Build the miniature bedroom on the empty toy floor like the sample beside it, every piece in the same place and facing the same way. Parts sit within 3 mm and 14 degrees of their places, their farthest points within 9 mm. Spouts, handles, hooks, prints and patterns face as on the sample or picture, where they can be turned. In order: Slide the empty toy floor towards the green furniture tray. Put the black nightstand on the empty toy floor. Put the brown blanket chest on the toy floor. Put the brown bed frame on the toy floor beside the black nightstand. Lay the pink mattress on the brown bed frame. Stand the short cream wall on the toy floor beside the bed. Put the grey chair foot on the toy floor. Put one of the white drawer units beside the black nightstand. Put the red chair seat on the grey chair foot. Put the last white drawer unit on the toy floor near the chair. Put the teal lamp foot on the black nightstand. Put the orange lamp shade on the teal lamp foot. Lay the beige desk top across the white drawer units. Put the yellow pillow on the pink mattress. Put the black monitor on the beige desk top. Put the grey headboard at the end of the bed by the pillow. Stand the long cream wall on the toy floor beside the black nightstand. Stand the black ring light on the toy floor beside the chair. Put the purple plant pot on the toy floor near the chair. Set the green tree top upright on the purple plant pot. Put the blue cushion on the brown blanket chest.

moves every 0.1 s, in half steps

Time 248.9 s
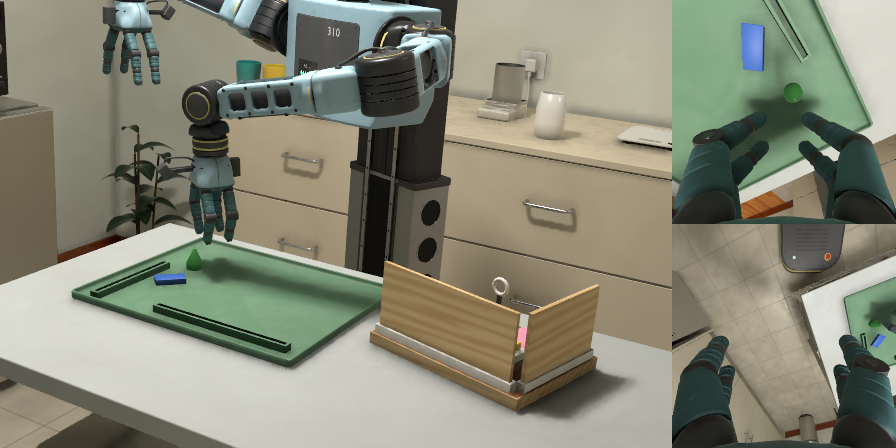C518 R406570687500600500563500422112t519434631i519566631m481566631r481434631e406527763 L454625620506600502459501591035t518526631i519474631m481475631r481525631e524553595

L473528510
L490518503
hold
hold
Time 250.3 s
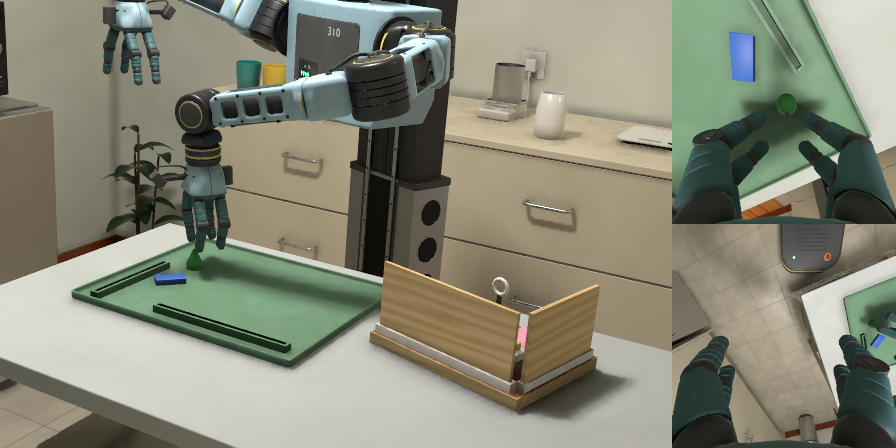C518 R406570687500600500563500422112t519434631i519566631m481566631r481434631e406527763 L452628621504600502459500591035t518526631i519474631m481475631r481525631e520555596

L502522504t500501500i500499500m500498500r500502500
L502546506502500502500
L502560506m500499500
L502554504e487518507
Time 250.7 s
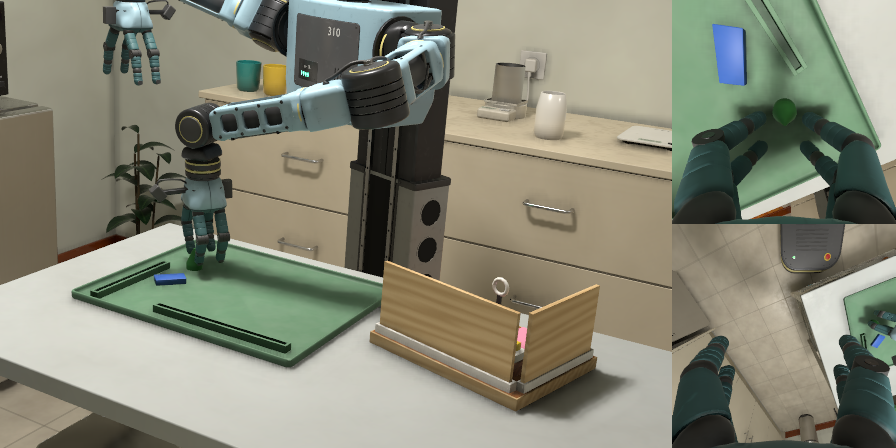C518 R406570687500600500563500422112t519434631i519566631m481566631r481434631e406527763 L452635622504600503459499591037t518526631i519474631m481474631r481527631e520558597

L502534502e490510505
hold
L504504500
hold
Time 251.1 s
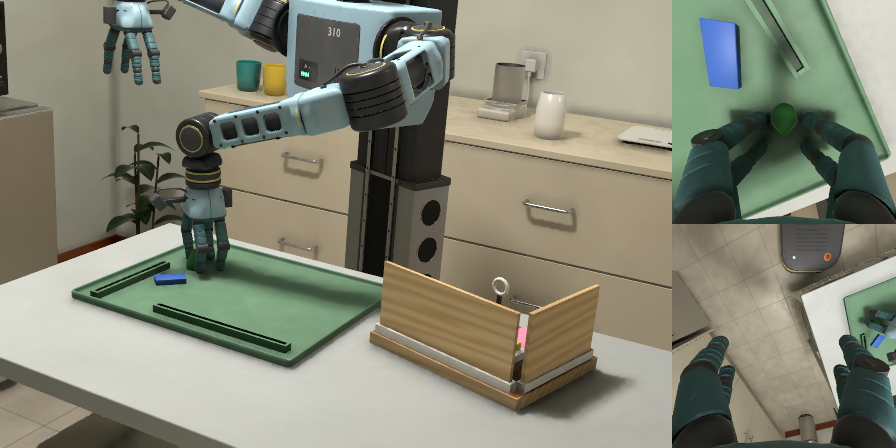C518 R406570688500600500563500422112t519434631i519566631m481566631r481434631e407527763 L452638622504600502458500591037t518526631i519474631m481474631r481527631e519559597

Li500500501
Lt501496500i500504501m500505500r500495500
hold
Lt500496500r500495500
Lt500496500i500505500m500504500r500495500
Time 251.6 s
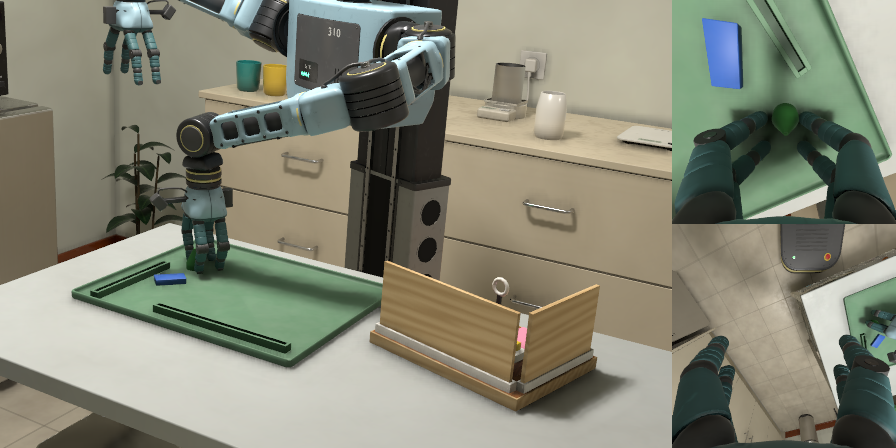C518 R406570687500600500563500422112t519434631i519566631m481566631r481434631e406527763 L452638622503600502458500591032t519523631i519475631m481477631r481523631e519559597

Lt500496500m500504500r500495500
Lt500496500i500505500m500504500
hold
L502504504
